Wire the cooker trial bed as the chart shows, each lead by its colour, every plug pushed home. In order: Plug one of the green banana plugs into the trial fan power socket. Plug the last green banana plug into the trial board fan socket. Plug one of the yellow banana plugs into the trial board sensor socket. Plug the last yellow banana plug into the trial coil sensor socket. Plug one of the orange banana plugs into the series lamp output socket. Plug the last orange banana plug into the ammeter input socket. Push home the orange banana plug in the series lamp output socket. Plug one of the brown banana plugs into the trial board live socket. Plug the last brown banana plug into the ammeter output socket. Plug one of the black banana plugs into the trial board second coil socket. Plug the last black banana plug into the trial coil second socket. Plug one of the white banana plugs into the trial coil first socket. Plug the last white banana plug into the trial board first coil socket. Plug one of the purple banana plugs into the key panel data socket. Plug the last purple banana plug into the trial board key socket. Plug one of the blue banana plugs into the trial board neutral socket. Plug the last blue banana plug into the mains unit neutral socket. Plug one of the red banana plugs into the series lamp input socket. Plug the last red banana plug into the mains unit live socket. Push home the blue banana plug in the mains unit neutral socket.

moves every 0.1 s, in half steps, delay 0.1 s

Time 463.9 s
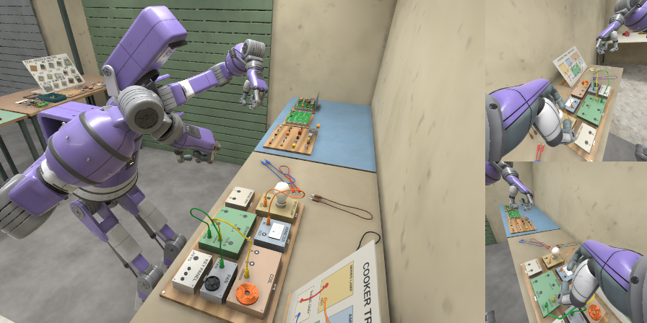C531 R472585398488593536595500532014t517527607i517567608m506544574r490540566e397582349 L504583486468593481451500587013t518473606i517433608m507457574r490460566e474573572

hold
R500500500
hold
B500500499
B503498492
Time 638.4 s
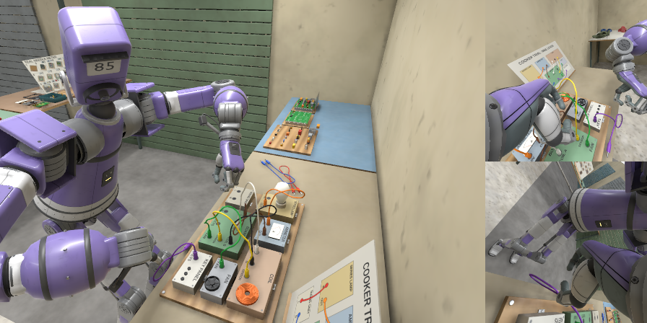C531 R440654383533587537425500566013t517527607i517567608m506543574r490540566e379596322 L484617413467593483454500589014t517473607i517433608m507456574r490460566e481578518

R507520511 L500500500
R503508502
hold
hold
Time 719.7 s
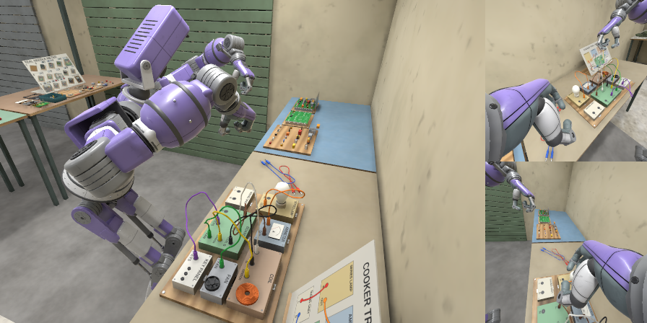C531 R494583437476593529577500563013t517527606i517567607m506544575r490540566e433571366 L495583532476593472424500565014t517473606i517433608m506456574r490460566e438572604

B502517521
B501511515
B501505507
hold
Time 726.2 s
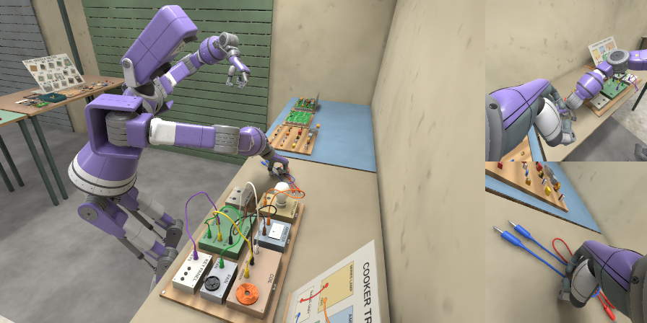C531 R542677518506599487590500544004t518533606i518561608m506543574r490540566e486597452 L492583548478593470420500559014t517473606i517433608m506456574r490460566e429572616

hold
hold
hold
Rt500504500i500497501
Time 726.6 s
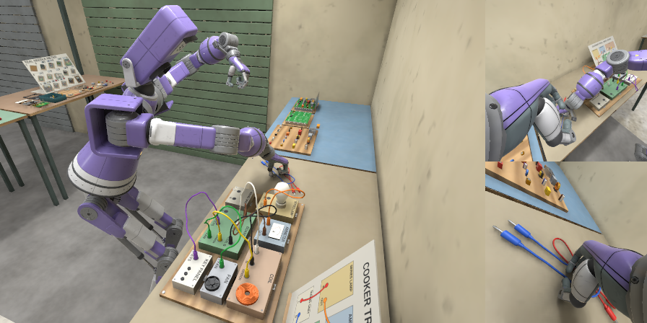C531 R542677519507599488590499544004t517533606i518561607m506543574r490540566e486598452 L492583548478593470420500559014t517473606i517433608m506456574r490460566e429572616

Rt500505500i500496501
hold
Ri501495500
hold
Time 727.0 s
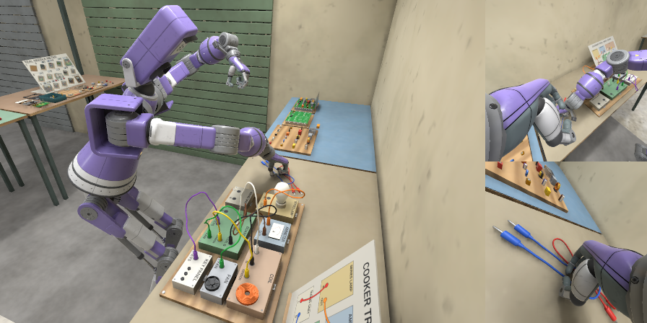C531 R542677519507599488590499544000t518537606i518558608m506543574r490540566e486598452 L492583548478593470420500559014t517473606i517433608m506456574r490460566e429572616

Rt500501500i501495500
Rt500502500i500496500
Rt500503500i500496500
Rt500504500i500496500
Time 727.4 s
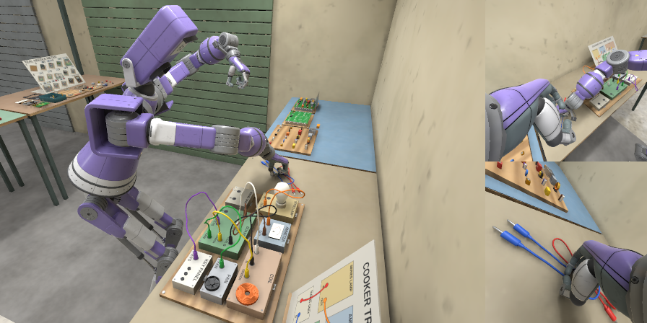C531 R542677519507599488590499544000t518538607i519554607m506543574r490540566e486598453 L492583548478593470420500559014t517473606i517433608m506456574r490460566e429572616

Rt500504500i501496500
Rt500505499i500500501
Rt500501499i500499500
Rt501505496i501495497m500500499r500500499
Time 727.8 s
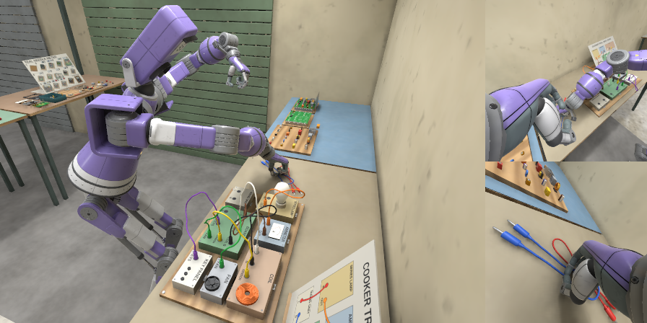C531 R542677519507599488590499544000t518540607i519554608m506543574r490540566e486598452 L491583548478593470420500559014t517473606i517433608m506456574r490460566e429572616

Rt501508494i501491495m500500497r500500497
Rt501510493i502490494
Rm500500497r500500497
R498504498t501510494m500500497r500500497
R498496498m500500497
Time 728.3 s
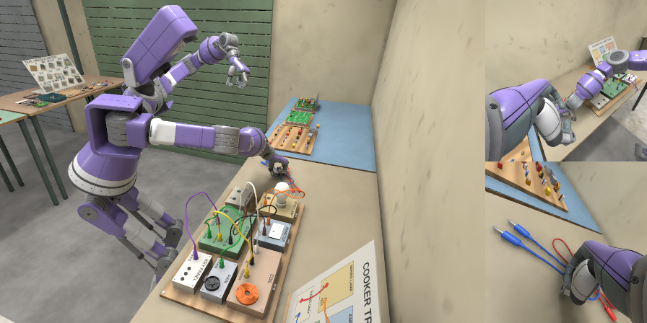C531 R542677519507599488590499544000t518540607i519553607m506543571r490541563e486598453 L492583548478593470420500559014t517473606i517433608m506456574r490460566e429572616

R500486498m500500497r500500497
R500478498i502491495m500500497
R500476500t501507496i501494497m500500497r500501497e503478497
R500476500t501505497i501495498m500500497r500501497
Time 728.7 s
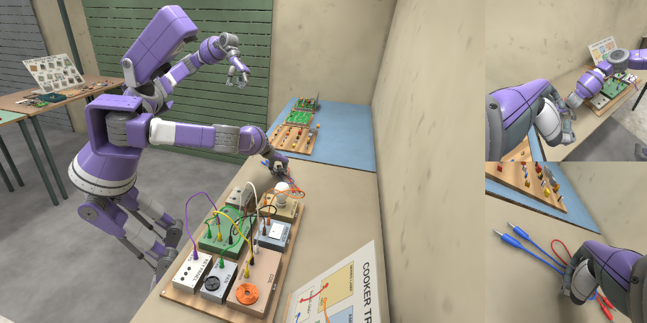C531 R542674518506599487590500544000t518540607i519553608m507544567r490541559e486596451 L492583548478593470420500559014t517473606i517433608m506456574r490460566e429572616

R500480500
R500486500m500501498r500501499
hold
hold
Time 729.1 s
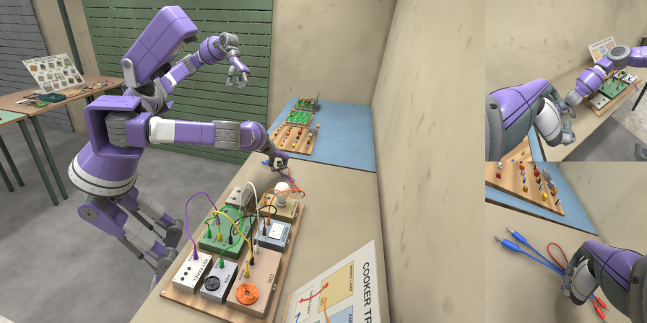C531 R542670518506599487590500544000t518540607i519553608m507544564r490542557e487593451 L492583548478593470420500559014t517473606i517433608m506456574r490460566e429572616

hold
hold
hold
hold
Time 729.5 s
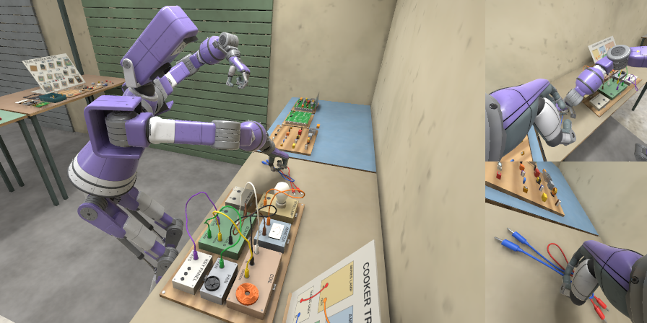C531 R542670518506599487590500544000t518540607i519553608m507545563r490542557e487593451 L492583548478593470420500559014t517473606i517433608m506456574r490460566e429572616

R500494500
R500486502
R499474504500498500500
R495466505500496500500
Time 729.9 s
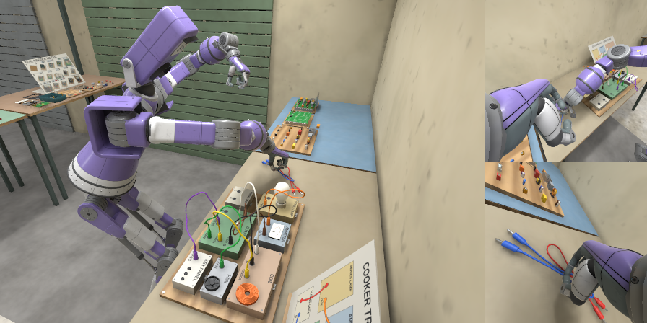C531 R542668519506599487590500544000t518540607i519553608m507545563r490542557e487591450 L492583548478593470420500559014t517473606i517433608m506456574r490460566e429572616

R494456510502496500500
R493448514502494502500e501466496
R490436519502492502500e499456496
R486426521502490502500
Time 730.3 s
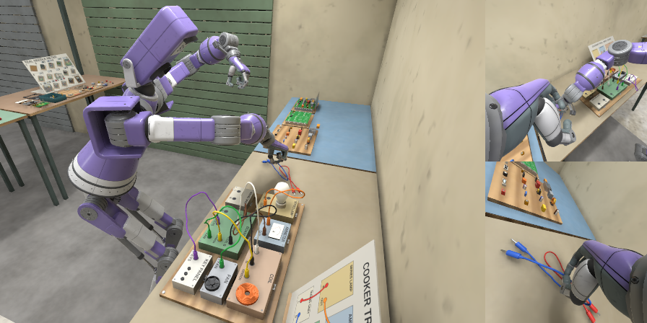C531 R541659521507599489588500547000t518540607i519553608m507545563r490542557e487586449 L492583548478593470420500559014t517473606i517433608m506456574r490460566e429572616

R485418524502490500500
R482412529502488502500
R479404535502486502500e493448504
R479404535502484502500e493450508
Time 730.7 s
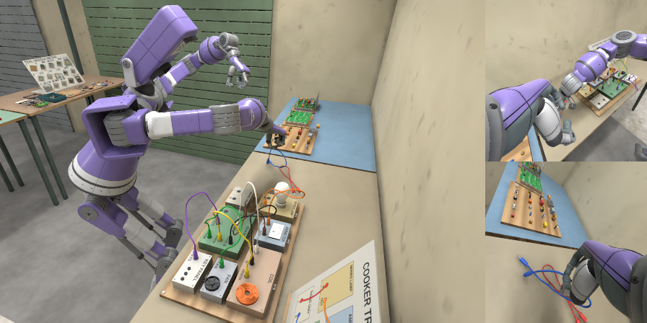C531 R537642526507599491584499554000t518540607i519553608m507545563r490542557e486577449 L492583548478593470420500559014t517473606i517433608m506456574r490460566e429572616

R477402538504484501500e491456508
R477408536504484501500e491464508
R480408533504482501500e490462510
R485420526504482501500
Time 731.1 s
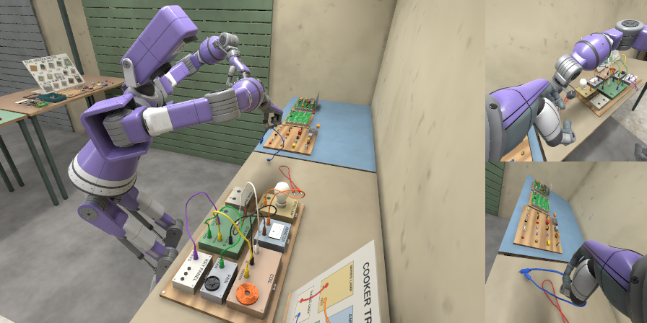C531 R532621534507600494577498563000t518540607i519553608m507545563r490542557e485567450 L492583548478593470420500559014t517473606i517433608m506456574r490460566e429572616

R493432516504484501500
R501448504504484501500
R509464492504484501500
R514476479504484499500
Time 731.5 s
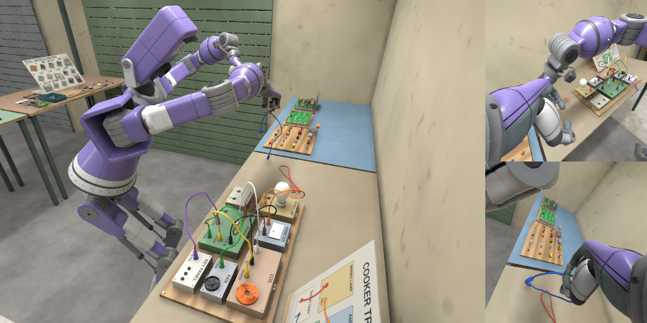C531 R531605538507600499567496574000t518540607i519553608m507545563r490542557e484563450 L492583548478593470420500559014t517473606i517433608m506456574r490460566e429572616

R519490463504486499500
R520498451504486501500
R523508438502484502500e503520446
R523514426502484502500e501524438
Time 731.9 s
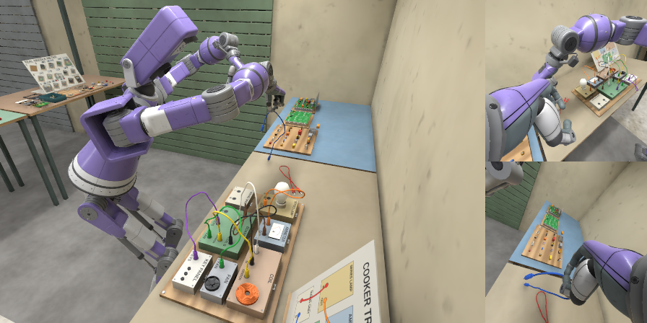C531 R534603531507600502560494580000t518540607i519553608m507545563r490542557e484565444 L492583548478593470420500559014t517473606i517433608m506456574r490460566e429572616

R517514417504486501500e494524426
R510510412504486501500e492524426
R499498412502486502500e486518425
R488488417502486502500e481512429
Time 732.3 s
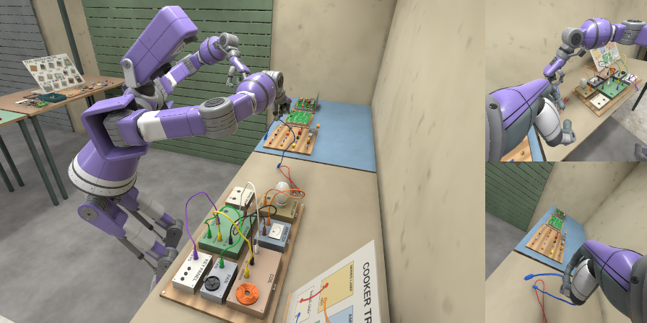C531 R538606513506600505550492586000t518540607i519553608m507545563r490542557e483571428 L492583548478593470420500559014t517473606i517433608m506456574r490460566e429572616

R473480422502486502500e477508429
R464468426502486502500t501507496i501495497e471502433 L502504498
R451458433502486502500i501494496r500501499e468492437 L502518483500504500500
R443452443502486502500t501509495i501493496 L505538468500506500500
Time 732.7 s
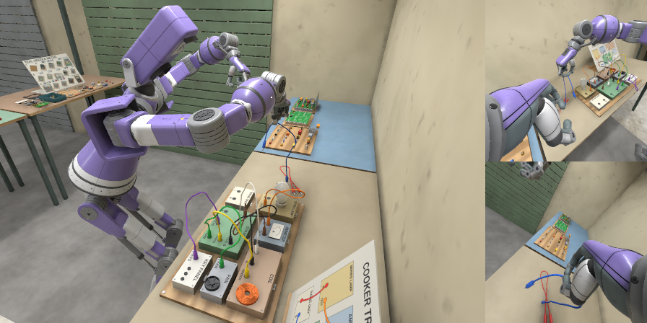C531 R531600494505600508540490591000t518540607i519553608m507545563r490542557e476572409 L492583548478593470420500560014t517473606i517433608m506456574r490460566e430572616

R433446453502488502500t501510494i502492495 L506556454500508500500
R426444463502490502500i502491495 L508566441500510500500
R421440474502490502500t501511493i501491494m500501499 L508570431500510500500
R419440483501490504500e469476470 L506572425500508500500
